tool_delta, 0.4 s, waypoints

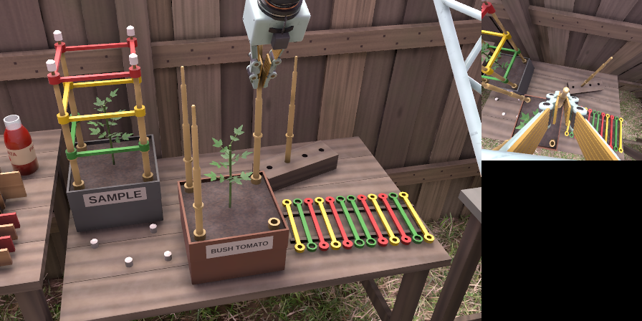R 55 535 1099, -11 90 43, 97 0 26, 11. Base. Camera 1000, 1 58 81, 100 -1 0

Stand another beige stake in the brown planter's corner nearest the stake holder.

R481500538500500500489 B500500500
